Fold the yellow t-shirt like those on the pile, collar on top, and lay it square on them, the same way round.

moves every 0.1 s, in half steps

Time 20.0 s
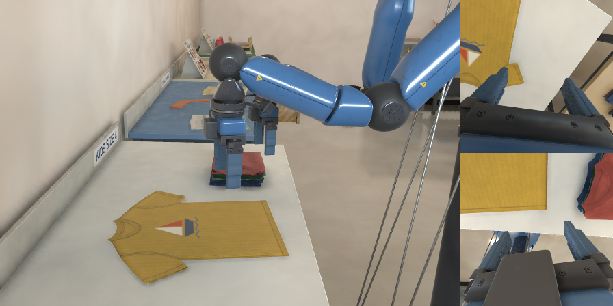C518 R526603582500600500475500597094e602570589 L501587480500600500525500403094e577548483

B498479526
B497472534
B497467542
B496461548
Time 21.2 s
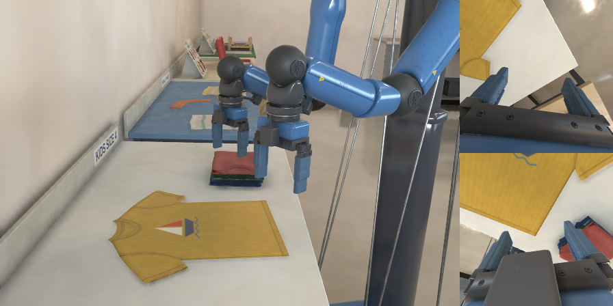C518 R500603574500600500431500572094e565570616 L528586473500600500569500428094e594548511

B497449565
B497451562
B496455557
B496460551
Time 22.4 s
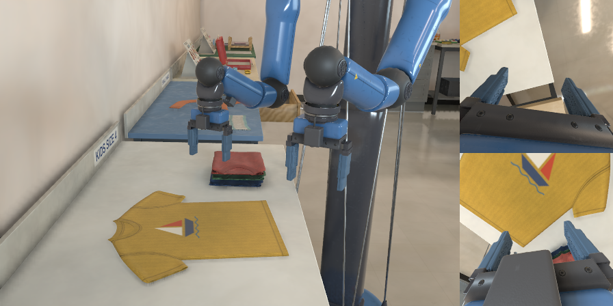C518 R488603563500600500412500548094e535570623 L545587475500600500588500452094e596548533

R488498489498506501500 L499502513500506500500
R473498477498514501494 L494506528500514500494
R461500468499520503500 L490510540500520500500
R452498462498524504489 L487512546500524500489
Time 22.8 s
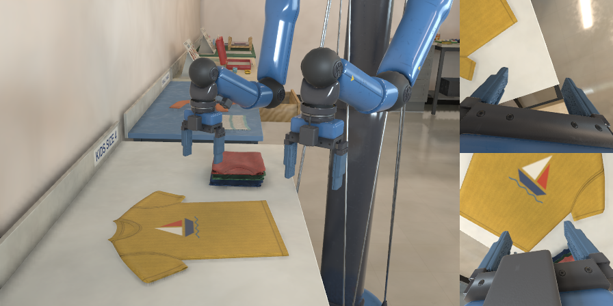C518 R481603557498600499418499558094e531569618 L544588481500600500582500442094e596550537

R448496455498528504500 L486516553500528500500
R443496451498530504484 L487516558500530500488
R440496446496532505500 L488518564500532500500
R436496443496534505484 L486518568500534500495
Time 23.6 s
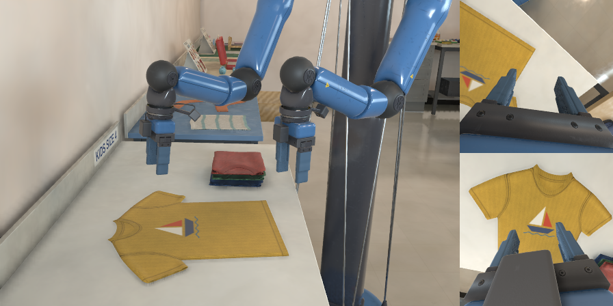C518 R454602532491600498457498590062e511558596 L537596510500600500543500410063e599559553

R440494446496532505500 L487518565501532502500
R442494449498530504497 L487516562500530500496
R445496454498528504500 L487514555500528500500
R450498458496526505497 L489514550502526499500
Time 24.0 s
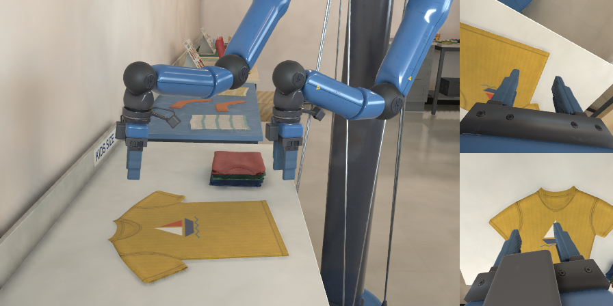C518 R441601521488599499478499598056e501548584 L534600522500600500522500402059e601562559

R460498466498520504500 L491510541502522499500
R469496473498516504500 L491508531501516502500
R483496485 L496504519501508502500
R497498495498502501500 L502502506500502500497
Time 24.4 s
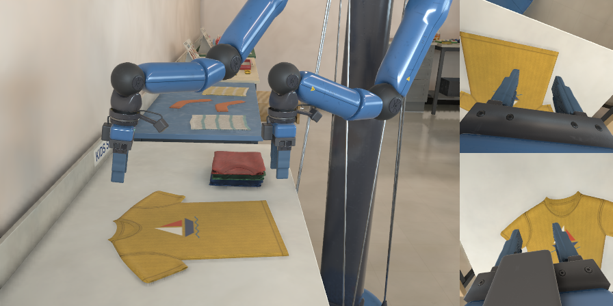C518 R436601517486599499488500599056e496540578 L532601528500600500512500401059e602562562

hold
L500498500
R501500502500500500500
hold
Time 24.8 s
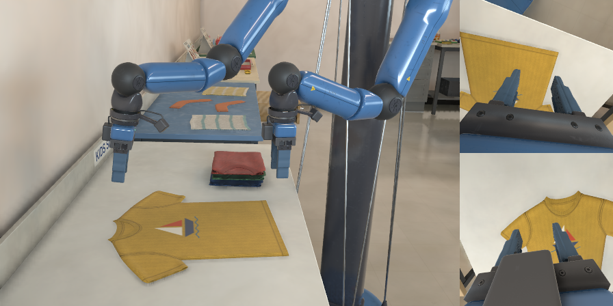C518 R436601517486599498488500599056e496540578 L532601528500600500512500401056e602562562

R500500500
hold
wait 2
R500504500e500506500 L500506500e500506500
R500516500e500516500 L500518500e500518500
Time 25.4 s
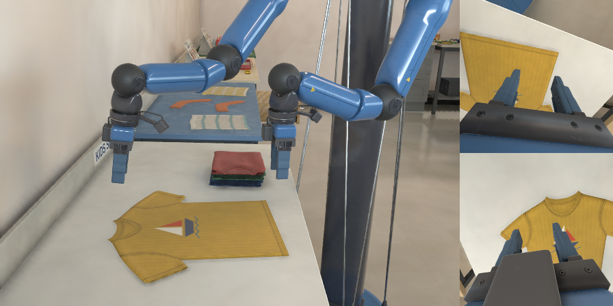C518 R436602517486599498488500599056e496541578 L532602528500600500512500401056e602563562

R500528500e500530500 L500528500e500530500
R500538500e500538500 L500538500e500538500
R500548500e500540500 L500548500e503542501
R500550500e500540500 L501550502e503542501
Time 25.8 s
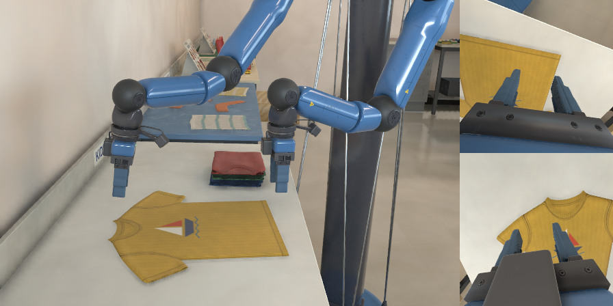C518 R436612517486599499488500599056e496548578 L532612528500600500512500401056e602570562

R500542500e500540500 L501542502e500540500
R501538502e500540500 L500538500e500540500
R501538502e500540500 L500538500e500540500
R500540500e500540500 L500540500e500540500
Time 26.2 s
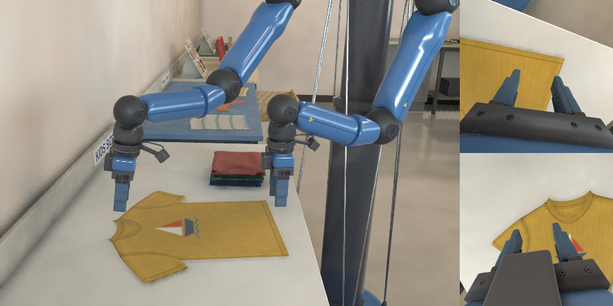C518 R436621517486599498488500599056e496557578 L532621528500600500512500401056e602579562

R500542500e500540500 L500542500e500542500
R500538500e500540500 L500538500e500540500
R500538500e500540500 L500536500e500540500
R501538502e500540500 L500538500e500540500
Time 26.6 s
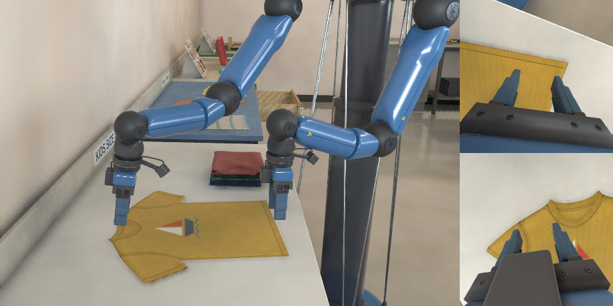C518 R436630517486599499488500599056e496566578 L532630528500600500512500401056e602588562

R501538502e500540500 L500538500e500540500
R500538500e500540500 L500538500e500540500
R500538500e500540500 L500538500e500540500
R500538500e500540500 L501538502e500540500
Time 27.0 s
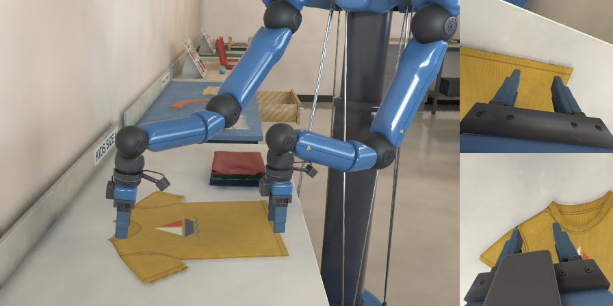C518 R436638517486599498488500599056e496575578 L532639528500600500512500401056e602597562

R500538500e500540500 L501538502e500540500
R500532500e500540500 L500534500e499540498
R500522500e500536500 L500522500e496534498
R500510500e500520500 L500510500e499518498
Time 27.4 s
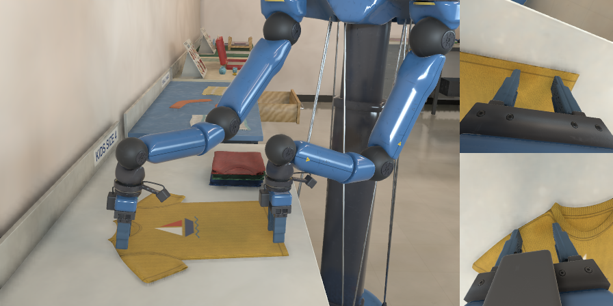C518 R436645517486599499488500599056e496583578 L532645528500600500512500401056e602606562

hold
hold
hold
hold
hold
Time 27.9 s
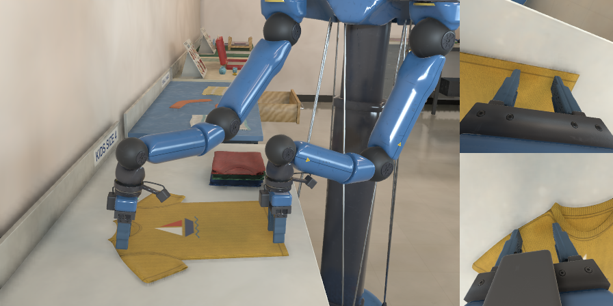C518 R436645517486599498488500599056e496584578 L532645528500600500512500401056e602606562

R503506501 L500506500
R503512501 L502512499
R503514501 L502516499
R503510501 L500516500
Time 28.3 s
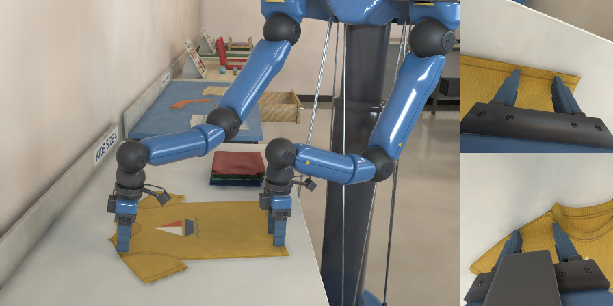C518 R436647517486599498488500599056e496584578 L532647528500600500512500401056e602606562

R504506502 L500514500
L500510500
R500502500
R499504498 L500506500
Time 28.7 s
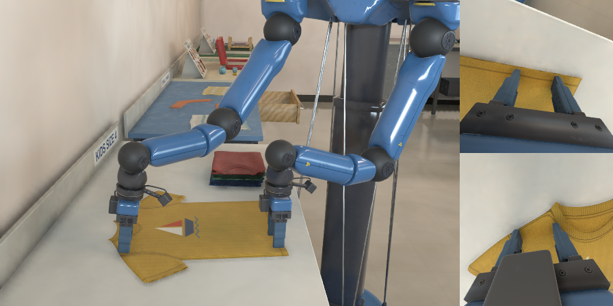C518 R437647517486599498488500599056e496584579 L532648528500600500512500401056e602606562

R499504498
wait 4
R500504500
R500506500
hold
hold
hold
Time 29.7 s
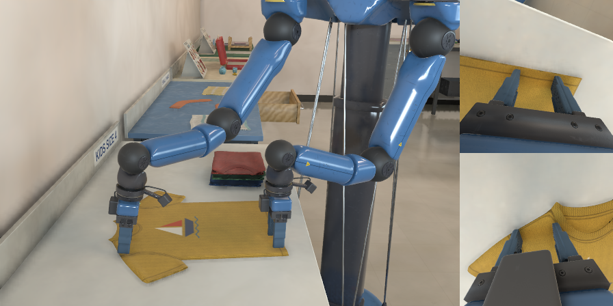C518 R437648517486599498488500599056e496584578 L532648528500600500512500401056e602606562

R497506499
L500504500
R500506500500500500495 L500506500500500500496
hold
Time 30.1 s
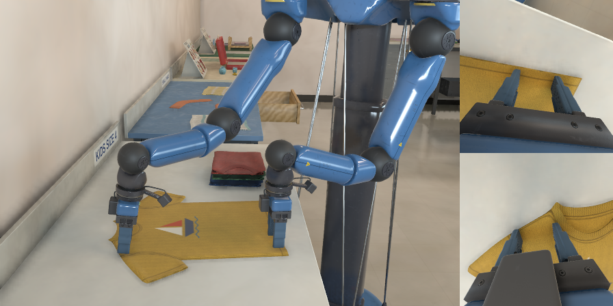C518 R437648517486599498488500599056e496584578 L532648528500600500512500401054e602606562

hold
L500506500502500499497
hold
hold
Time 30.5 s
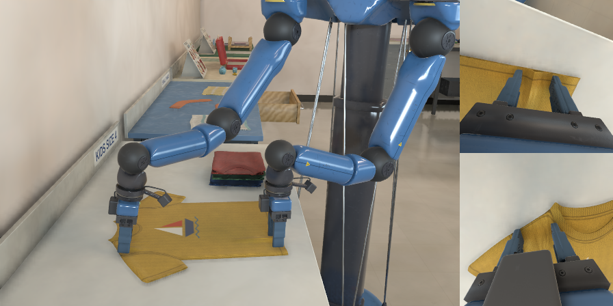C518 R437648517486599498488500599051e496584578 L532648528500600500512500401049e602606562

R500506500500500500495 L502506499500500500497
hold
hold
hold
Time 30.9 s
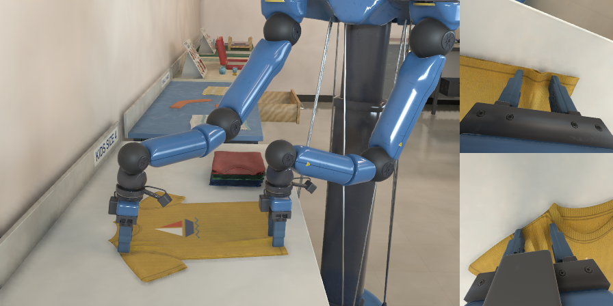C518 R437648517486599498488500599046e496584578 L532648528500600500512500401046e602606562

R500506500500500500495 L500506500500500500495
hold
R498506501502500499497 L500506500502500499497
hold
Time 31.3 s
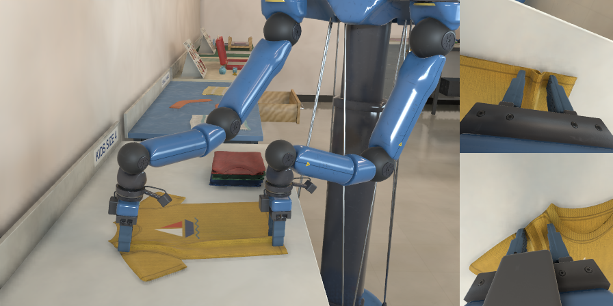C518 R437648517486599499488500599039e496584578 L532648528500600500512500401039e602606562

R499506498500500500497 L500506500500500500497
hold
hold
hold
R498506501500500500495 L500508500502500499495
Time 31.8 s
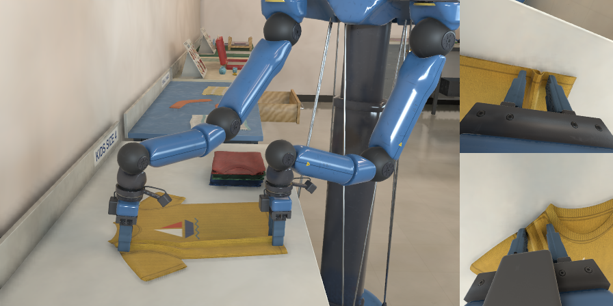C518 R437648517486599498488500599036e496584578 L532648528500600500512500401036e602606562

hold
L503506501
hold
R500506500500500500495 L500506500500500500495
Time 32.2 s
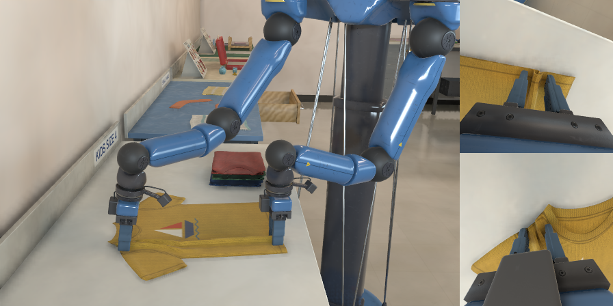C518 R437648517486599498488500599031e496584578 L532648528500600500512500401031e602606562

hold
hold
hold
R500508500500500500495 L500508500500500500495
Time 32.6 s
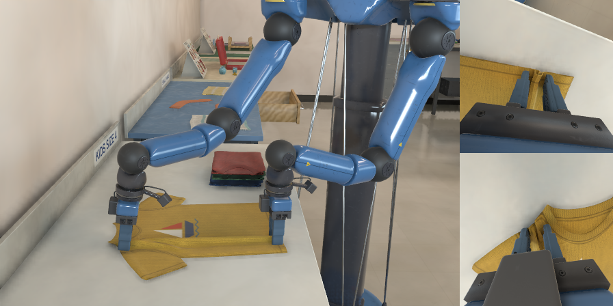C518 R437648517486599498488500599022e496584578 L532648528500600500512500401022e602606562

hold
R500506500500500500497 L500506500502500499497
hold
R497508499502500499497 L502506499500500500496
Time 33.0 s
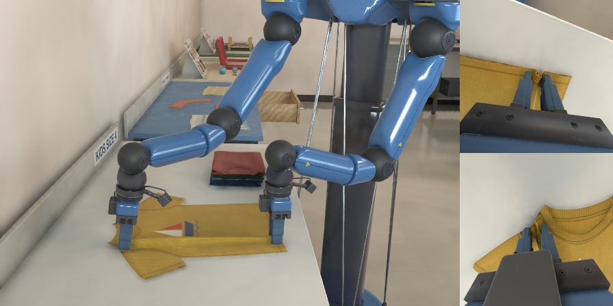C518 R437648517486599498488500599017e496584579 L532648528500600500512500401016e602606562

L502508499
R500506500
hold
R500506500500500500492 L500508500502500499492
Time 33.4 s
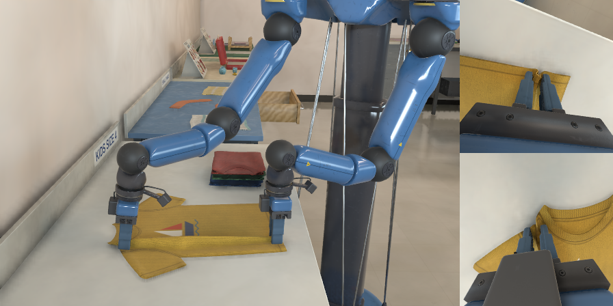C518 R437648517487599499488500599011e496584578 L532648528499600500512500401011e602606562

hold
hold
R498508501500500500497
hold
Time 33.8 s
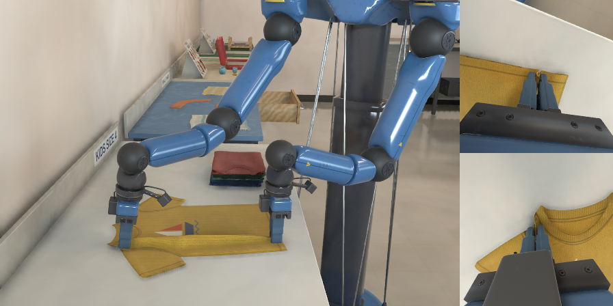C518 R437648517487599498488500599006e496584578 L532648528499600500512500401008e602606562

R499506498
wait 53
L502506499
R498498501e501494502 L502498499e503492501
R500486500e501480502 L501486502e501480502
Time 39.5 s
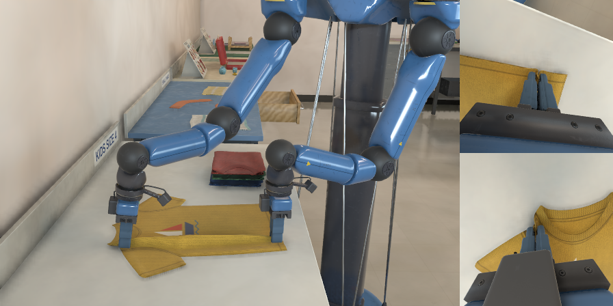C518 R437647517487599499488500599006e496583578 L532647528500600501512501401007e602606562

R499468498501500502490e502466499 L500470500500500500495e501466502
R500454500e500460500 L501456502e500460500
R500446500e501460502 L501448502e497458499
R501452502e501462502 L501452502e497460499
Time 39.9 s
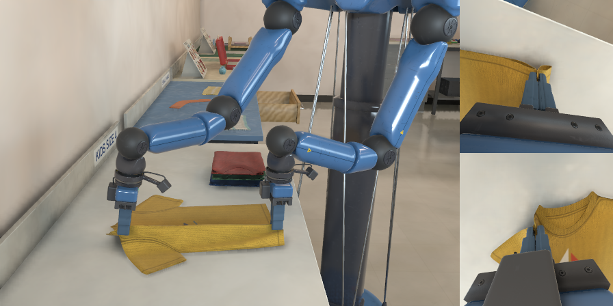C518 R436637517486599499488500599006e496576578 L532638528500600501512501401004e602598562

R500460500e500462500 L500458500e500460500
R500464500e500462500 L499462498e500460500
R500460500e500460500 L499460498e500460500
R500462500e500460500 L500462500e500460500
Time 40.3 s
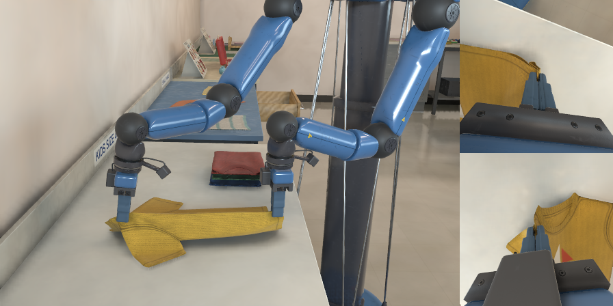C518 R436628517486599499488499599006e496567578 L532629528500600501512501401004e602589562

R500462500e500460500 L501462502e501460502
R501460502e501460502 L503462501e501460502
R501458502e501460502 L502460499e500458500
R500458500e500460500 L500458500e500458500
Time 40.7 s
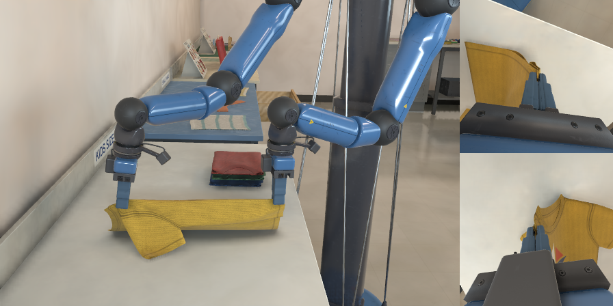C518 R437620517486599499488499599006e496558578 L532620528500600501512501401004e602580562

R500460500e500460500 L500458500e498460501
R500462500e500460500 L500462500e500460500
R500466500e500460500 L500468500e501460502
R500476500e498462501 L501476502e501464502
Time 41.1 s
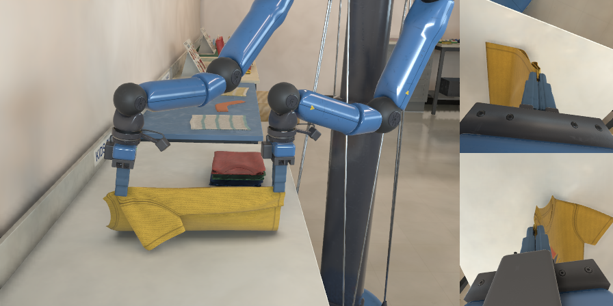C518 R436612517486599499488499599006e496549578 L532612528500600501512501401004e602571562

hold
R500496500
R500498500
hold
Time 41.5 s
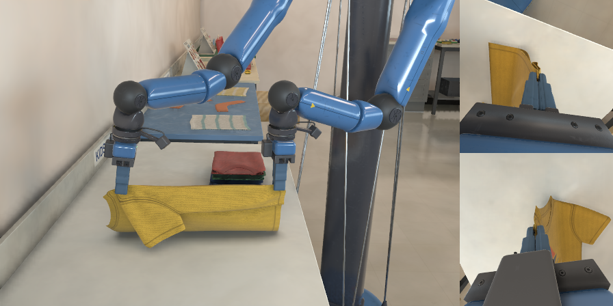C518 R436611517486599499488499599006e496547578 L532612528500600501512501401004e603569562

hold
hold
hold
L500498500
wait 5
R498490501496502500500 L500490500494502499500
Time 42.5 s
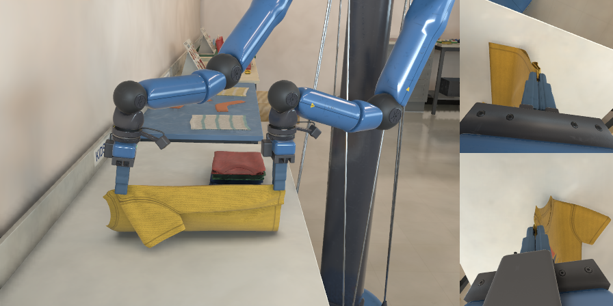C518 R436611517486599499488499599006e496547578 L532612528500600501512501401004e603569562

R496482500493504500500 L498480497492502498500
R496478500490504499500 L497476495492502498500
R494474502490502499500 L496472493490504499500
R494470502487502499500 L496470490488504500500
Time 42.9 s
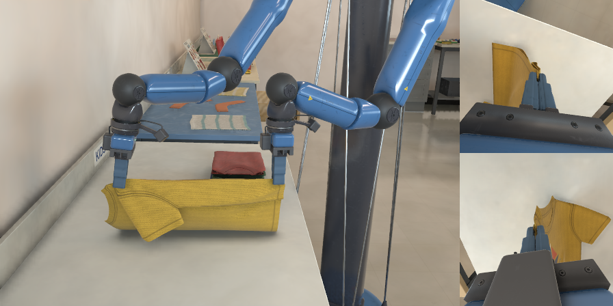C518 R435607517486599492490506599006e497549581 L531607527501600494510494401004e601569563

R493468500487504499500 L495468489487504499500
R493466500487504499500 L494464487485504498500
R490462499486504500500 L490462485485504498500
R489460497483506499500 L491460482483504499500
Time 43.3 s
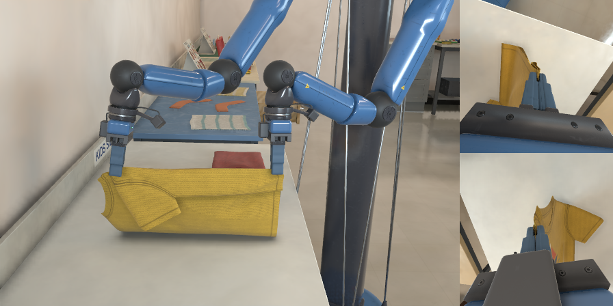C518 R434599517487598483493517598005e496551584 L530599524501599483507483402004e599568563

R487458499483506499500 L490458480483506499500
R487456499483506499500 L489456479483506499500
R486454497480506498500 L487454475482506497500
R483452496483508499500 L485452472483508499500
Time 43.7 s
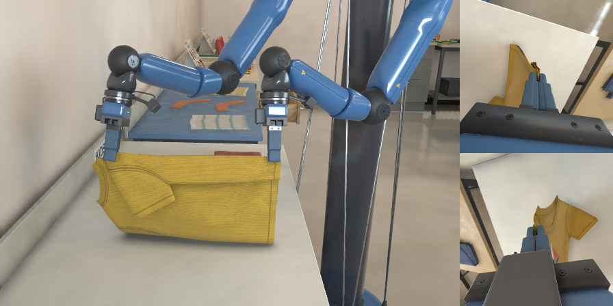C518 R431590516487594470498530595005e495552587 L527590519501596470502470405004e595566563

R482450497487510501500 L481450470484510501500
R479446497487510501500 L479446463487510501500
R479446497487510501500 L479446459487510501500
R479446497487512501500 L477446456485512502500
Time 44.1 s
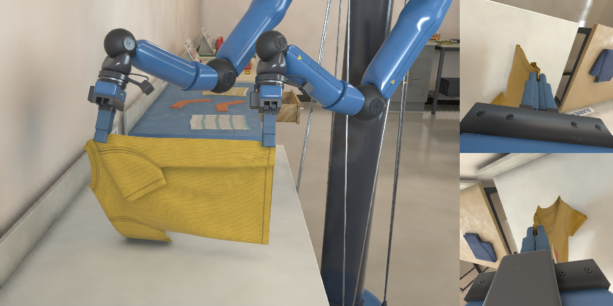C518 R426578515484591462505540592005e492551588 L523578511498592461495460408004e589562560

R479448497486512500500 L475448452484512501500
R478452495484512501500 L475452452486512500500
R478456495485512502500 L473456453487512501500
R481464496489512502500 L473462453489512502500
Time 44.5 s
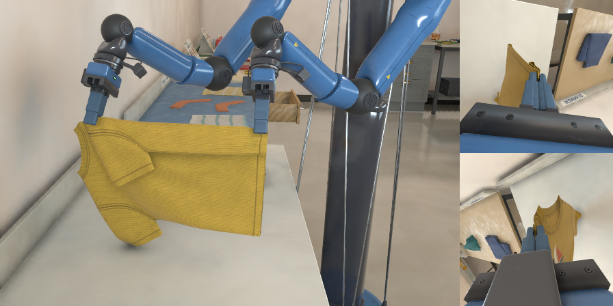C518 R421568514479586453513550586005e490550588 L517568500493587451487451414004e584558556

R482466495492514503500 L475466452492514503500
R484468493494514502500 L475468452492514503500
R484470493494514502500 L476470454494512502500
R485474495494512502500 L476474454494512502500
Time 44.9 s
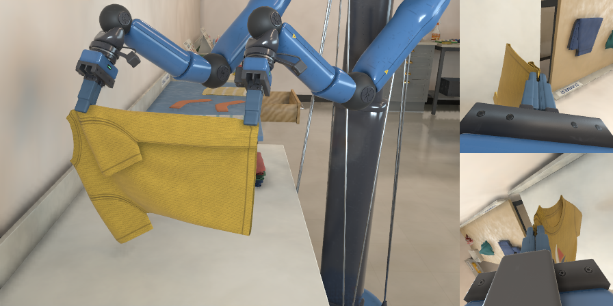C518 R418561513473583452521554581005e488547587 L511561490488584448480446418004e580553551

R488480496494512502500 L474478455494514502500
R488486496494512502500 L475484457494512502500
R488488496496512500500 L478490457494512502500
R491494496498512501500 L479494459497512502500
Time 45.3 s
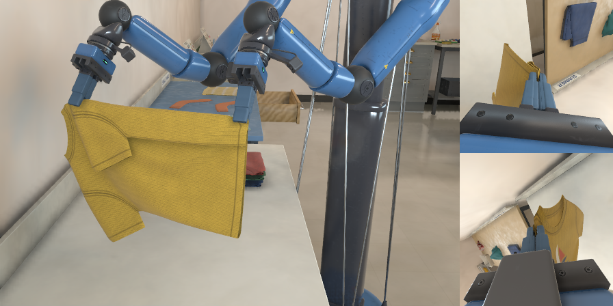C518 R415558512468581451528557577005e488546586 L506557480482582446472443423004e577548546

R492498495498512501500 L480498461498512501500
R494500494498510501500 L479498463498510501500
R492498495500510500500 L480500465500510500500
R492498495500510500500 L481498467500510500500
